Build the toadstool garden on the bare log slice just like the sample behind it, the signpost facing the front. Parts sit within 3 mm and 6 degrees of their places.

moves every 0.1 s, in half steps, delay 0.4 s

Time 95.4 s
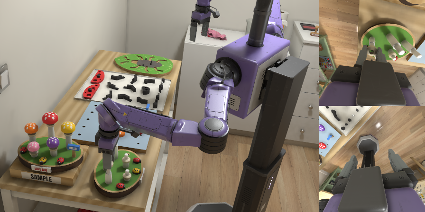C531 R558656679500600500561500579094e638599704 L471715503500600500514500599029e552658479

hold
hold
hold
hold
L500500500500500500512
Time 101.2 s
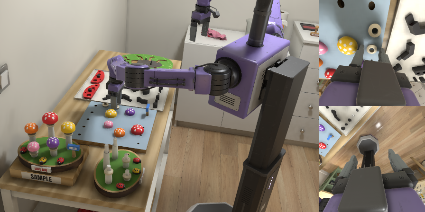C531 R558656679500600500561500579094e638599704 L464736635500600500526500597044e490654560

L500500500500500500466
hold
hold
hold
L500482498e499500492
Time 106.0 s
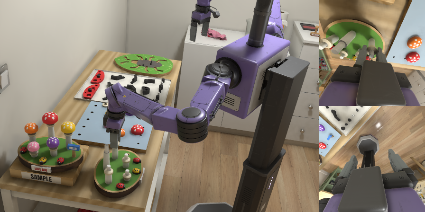C531 R558656679500600500561500579094e638599704 L473718538500600500514500599031e536652483

L500496500
L500480500
L500460500
L499438504
L498428514
L493436539
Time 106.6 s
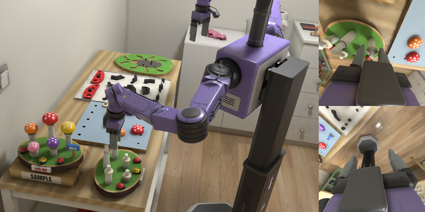C531 R558656679500600500561500579094e638599704 L473718538500600500514500599042e536652483

L486452569
L479478600
L473498623
L470516637
L470526641
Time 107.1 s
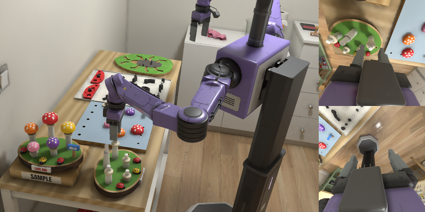C531 R558656679500600500561500579094e638599704 L473708539499600500514500599042e535651483

L470532641
L470536639502500500503
L470538639
L468540639
L468540641
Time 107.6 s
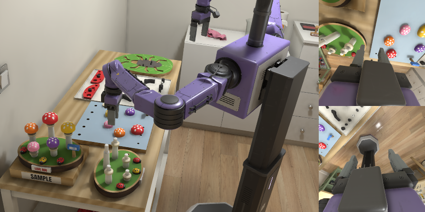C531 R558656679500600500561500579094e638599704 L468707562500600500514500599042e516648494

L468540641
L468542641
Re500498500 L468540641e458516639
L468540639e469522643
L468540639e481528647
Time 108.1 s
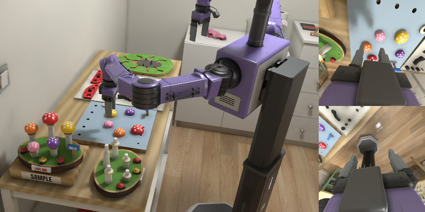C531 R558656679500600500561500579094e638599704 L462714590500600500514500599045e498645516

L469540633e493532645
L470536625
L476528601
L481522574
L489512543
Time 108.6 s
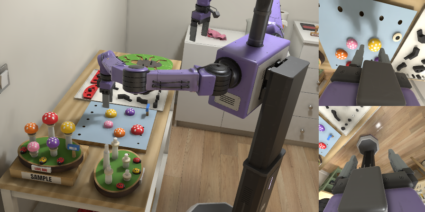C531 R558656679500600500561500579094e638599704 L455722618501600500514500599045e489648544

hold
hold
hold
hold
hold
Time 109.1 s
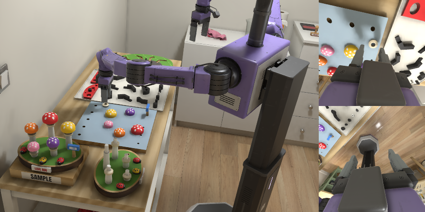C531 R558656679500600500561500579094e638599703 L451728638501600500514500599045e491653567

L498512498
L498524498
L498540498
L498546498
L500544500
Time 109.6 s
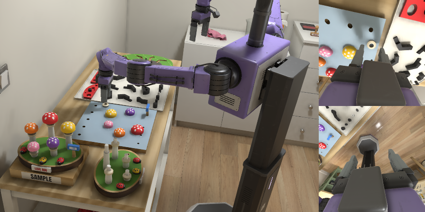C531 R558656679500600500561500579094e638599703 L451728638500600500514500599045e491653567

L500534500
L500520500
hold
hold
L500500500500500500460
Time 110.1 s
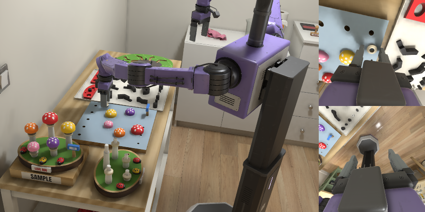C531 R558656679500600500561500579094e638599704 L450735638500600500514500599045e492656569

L500500500498500500460
L500500500498500500460
L500500500500500500490
L500500500500500500490
L500500500500500500490
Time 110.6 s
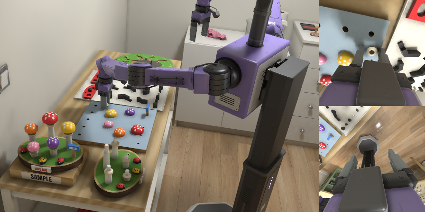C531 R558656679500600500561500579094e638599704 L450737638500600500514500599031e492657570

hold
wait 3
L503480496
L502460488e490486474
L506438465
L510430433
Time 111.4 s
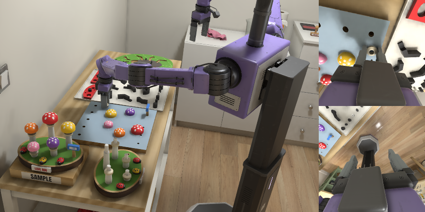C531 R558656679500600500561500579094e638599704 L450737638500600500514500599031e493657570

L515430399
L518438375
L520446359e505468353
L521452353e516478347
L524458352
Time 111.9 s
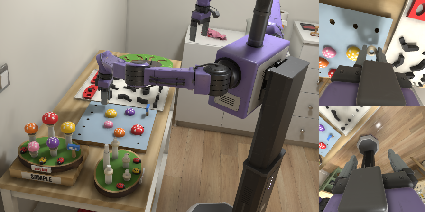C531 R558656679500600500561500579094e638600703 L451728632499600500514500599031e490653563

L524460352
L524462352
L522462352
L522464350
L522464350
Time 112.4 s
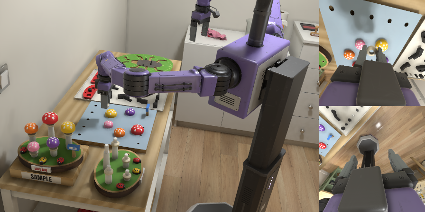C531 R558656679500600500561500579094e638599704 L455718605499600500514500599031e491646533

L522464352
L524466352
L524468350
L522468350
L522472348e604516429
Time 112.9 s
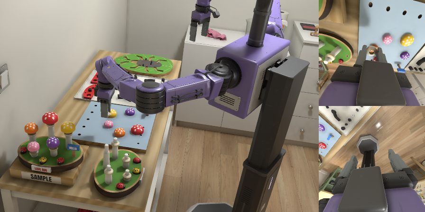C531 R558656679500600500561500579094e638599704 L459710575499600500514500599031e503645507

L522478348e602514440
L522486352e600518450
L520494359e588516462
L516500385e572518474
L513506415e552510483
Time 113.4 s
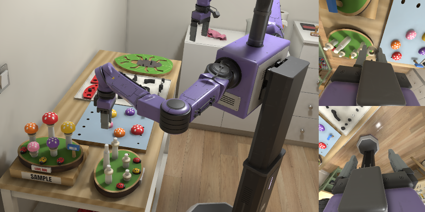C531 R558656679500600500561500579094e638599704 L463704546500600500514500599031e523649489

L507504450
hold
L501500492
hold
hold
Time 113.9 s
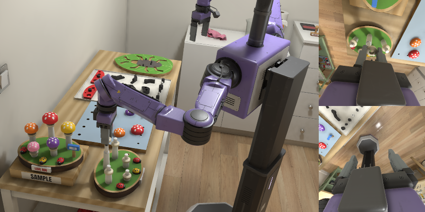C531 R558656679500600500561500579094e638599704 L467703522500600500514500599031e540652481

hold
L500510500
L498520502
L498534502
L500542502
L500546500
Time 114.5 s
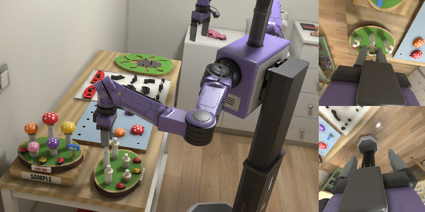C531 R558656679500600500561500579094e638599704 L467703520500600500514500599031e541653481

L500544500
L500532500
hold
hold
hold
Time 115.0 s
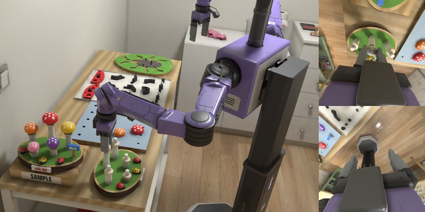C531 R558656679500600500561500579094e638599704 L467710520500600500514500599031e541653481

L500500500500500500511
hold
hold
hold
L500496500
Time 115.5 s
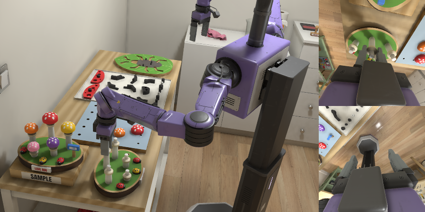C531 R558656679500600500561500579094e638599704 L467713520500600500514500599031e541654481

L502482500
L502462500
L503440505
L504428511
L511434532
L519448556500500500500
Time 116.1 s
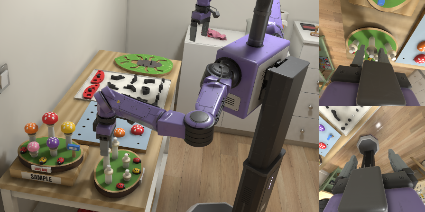C531 R558656679500600500561500579094e638599704 L467712520500600500514500599042e541654481

L530472586
L538490610500500500503
L545508626
L546518632
L546526634
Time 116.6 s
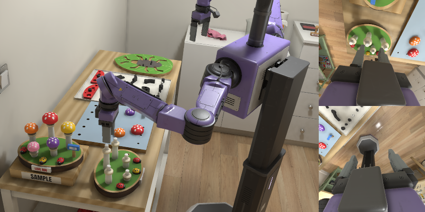C531 R558656679500600500561500579094e638599703 L469700525500600500514500599042e540651481

L546530632502500500504
L546532632
L547534630
L544536631
L544536631500500498505
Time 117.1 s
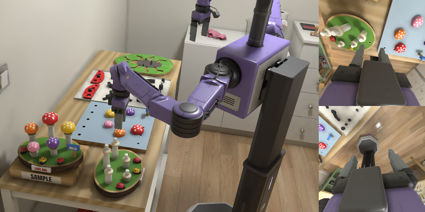C531 R558656679500600500561500579094e638599703 L477702550500600499514501599049e531649484

L544536631
L544536631
L544534631502500500500
L544534631
L544534631
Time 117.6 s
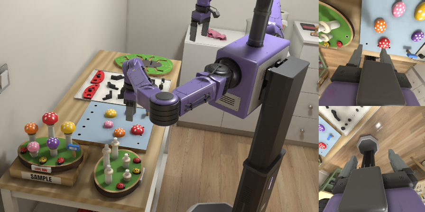C531 R558656679500600500561500579094e638599703 L486709576500600499514501599054e514647495

L545534629502500500503
Re498500500 L541534625e451508630
L539530616e465512622
L530526595
L522518571
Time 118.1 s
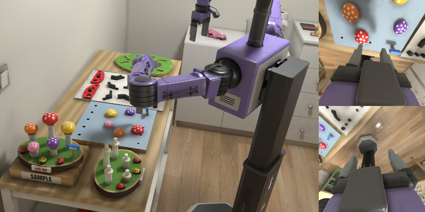C531 R558656679500600500561500579094e638599703 L495716602500600499514501599054e497646517

L511510541
L505504519
hold
hold
hold
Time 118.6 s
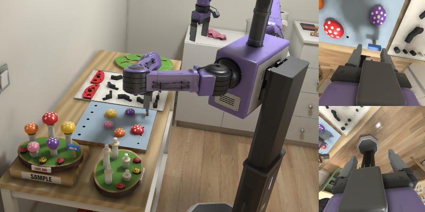C531 R558656679500600500561500579094e638599703 L502721622500600499514501599057e490648541

hold
L500516500
L500530498
L500540498
L498538498
L500526500
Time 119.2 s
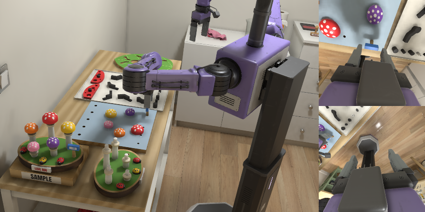C531 R558656679500600500561500579094e638599703 L502722624500600500514500599057e489648543

L500514500
hold
L500500500500500500460
L500500500500500500460
L500500500500500500460e501508496
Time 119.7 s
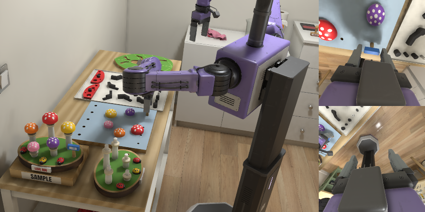C531 R558656679500600500561500579094e638599703 L502728623500600500514500599057e489650544

L500500500500500500490
L500498500500500500490
L500482500500500500490
L500464498
L499444494
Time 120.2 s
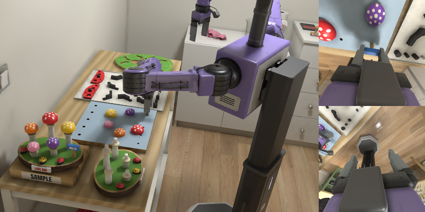C531 R558656679500600500561500579094e638599703 L502729623500600500514500599043e489651544

L497434481
L490436454e508474443
L485444424e517484412
L478460393
L475472374
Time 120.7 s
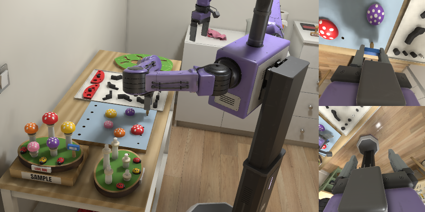C531 R558656679500600500561500579094e638599704 L502724623500600500514500599043e489649543

L473488363
L471498361
L473508361
L471512361
L472518359
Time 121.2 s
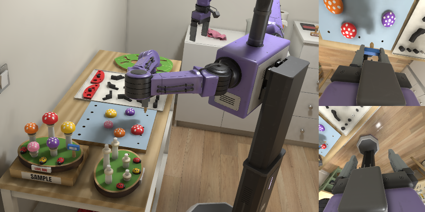C531 R558656679500600500561500579094e638599704 L499714609500600501514499599043e493645526

L472520359
L472524359
L473524361
L472524367
L475524376e596500452
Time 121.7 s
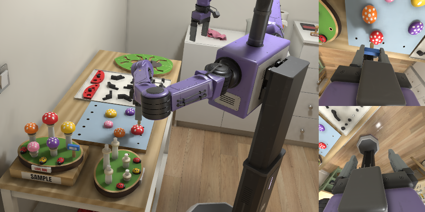C531 R558656679500600500561500579094e638599704 L493715581500600501514499599043e510647499

L479520399e573498468
L484514426
L491508458
hold
L499502494
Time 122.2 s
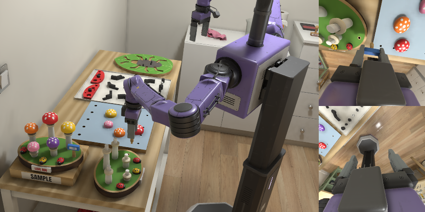C531 R558656679500600500561500579094e638599704 L488719554500600501514499599043e532650484

hold
hold
L500506500
L498514500500502500500
L498520500
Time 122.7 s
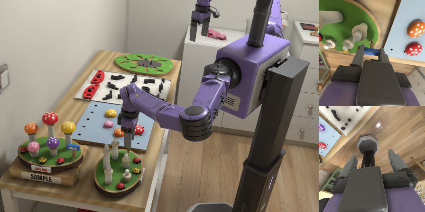C531 R558656679500600500561500579094e638599703 L486721545500600500514500599043e539649482

L498522500
L500522500
L502520500500500502500
L500518500
hold
hold
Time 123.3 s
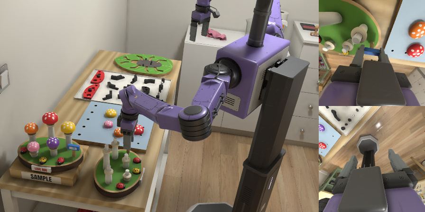C531 R558656679500600500561500579094e638599703 L486724545500600500515500599043e538649482

hold
hold
hold
L500502500500500498511
hold
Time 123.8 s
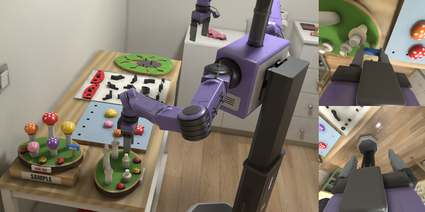C531 R558656679500600500561500579094e638599704 L486726545499600500514500599043e537649482

hold
hold
L500490500
L500472500
L497454506
L493442515
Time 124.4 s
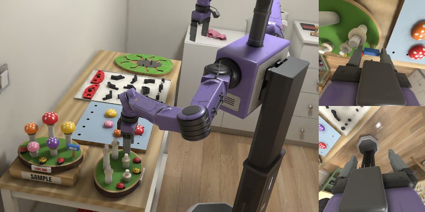C531 R558656679500600500561500579094e638599704 L486727545500600500514500599054e537650482

L484446536
L469460560
L455482586
L443504604
L437520615
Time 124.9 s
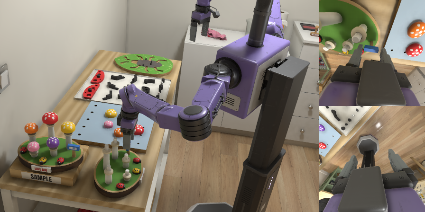C531 R558656679500600500561500579094e638599703 L485721545500600500515500599054e538649482

L436530621
L438534623
L438538621
L441538618
L442538612
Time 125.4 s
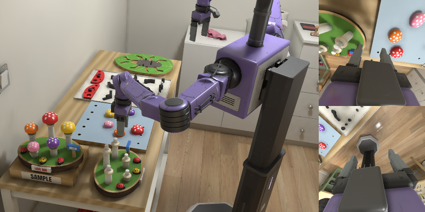C531 R558656679500600500561500579094e638599703 L477717561501600500515500599054e520648491

L451532597502498502500
L460526576
L475516550
L485508526
hold
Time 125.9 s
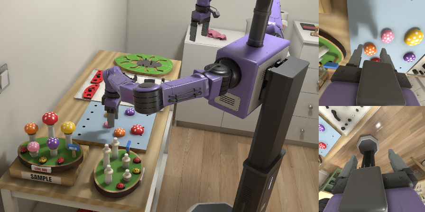C531 R558656679500600500561500579094e638599703 L465724585501600499514501599054e500648512

hold
hold
hold
L502512500
L502524500
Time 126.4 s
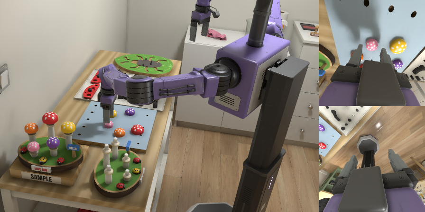C531 R558656679500600500561500579094e638599703 L459728596500600500514500599054e494648523

L502538498e499520506
L500546498e499522506
L500544498e499520506
L500534500
L500520500
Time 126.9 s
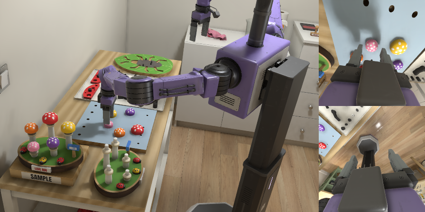C531 R558656679500600500561500579094e638599703 L459730596500600500514500599054e494648524

hold
hold
L500500500500502500460
L500500500500502500460
L500500500500500500460
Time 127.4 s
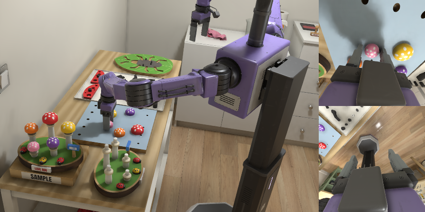C531 R558656679500600500561500579094e638599704 L459737595500600500514500599054e494652525

L500500500500500500490
L500500500500500500490
L500500500500500500490
hold
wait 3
L503480496
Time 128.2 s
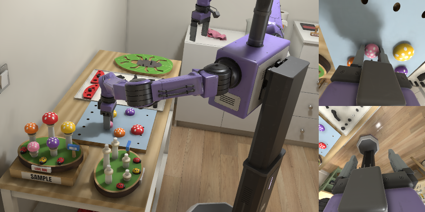C531 R558656679500600500561500579094e638599704 L459737595500600500514500599041e494652525

L506460491
L518436469
L532426443
L550426413
L560432391
L566442377
L569448372
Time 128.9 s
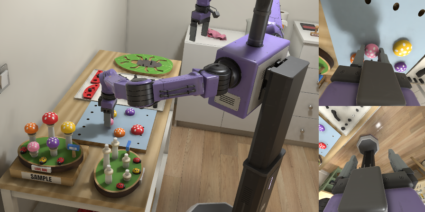C531 R558656679500600500561500579094e638599704 L461731593500600500514500599041e495650522

L569456370
L566460367
L560466362e640510408
L555472357
L548482352
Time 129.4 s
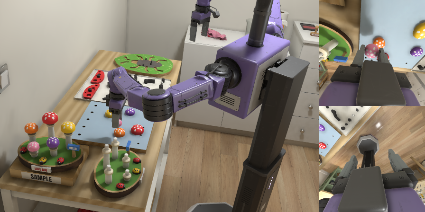C531 R558656679500600500561500579094e638599704 L472718571499600501514499599041e509647500

L538492350
L530504349
L522516350
L515532356e605524492
L510546370e579526499
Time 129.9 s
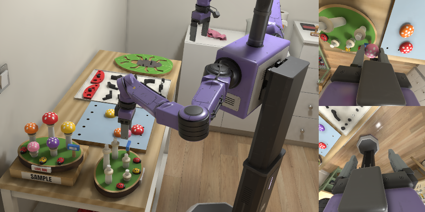C531 R558656679500600500561500579094e638599704 L483712544499600501514499599041e537650482

L508548398e559526502
L505542426e534520504
L503526458
hold
hold
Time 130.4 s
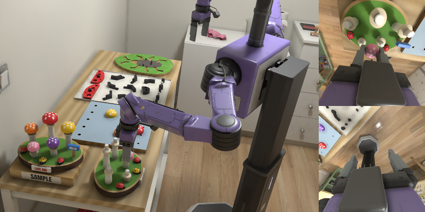C531 R558656679500600500561500579094e638599704 L487717515500600501514499599041e561653478

L500500500
hold
hold
L498510500
L498520502
L500528502
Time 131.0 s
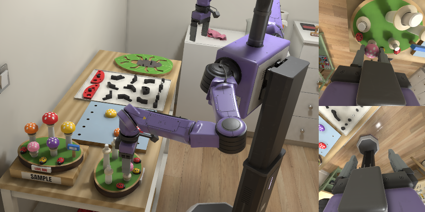C531 R558656679500600500561500579094e638599704 L488721508500600500514500599041e566656478

L500528502
L500520500
hold
hold
hold
L500502500500500500511
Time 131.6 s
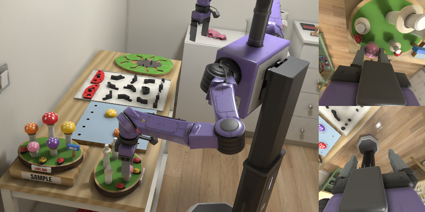C531 R558656679500600500561500579094e638599704 L487725508500600500514500599041e565657478

hold
hold
hold
L500490500
L502472500
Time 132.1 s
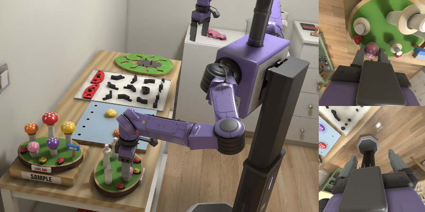C531 R558656679500600500561500579094e638599704 L487726508500600500514500599044e565657479

L501452504
L500436512e500484498
L498436536
L497446566
L495466597
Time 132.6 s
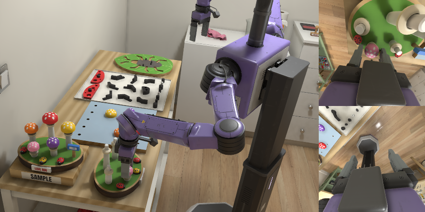C531 R558656679500600500561500579094e638599704 L487725508500600500514500599052e565657478

L495484621
L493498637
L494508643
L493514645500500500503
L496518643
